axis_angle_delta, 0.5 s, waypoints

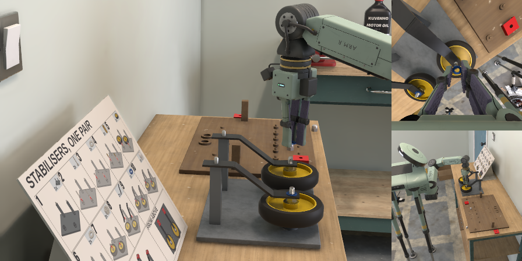R 600 127 139, 0 -1 -100, -73 -69 1, 18. Base. Camera 785 1391 551, 2 -95 -30, -100 -2 0

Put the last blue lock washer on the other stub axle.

position: 0.0 0.2 -0.3; rotation: 0.76 -0.61 -0.24 0.3; gripper: 1.4
base: 0.0 0.0 0.0
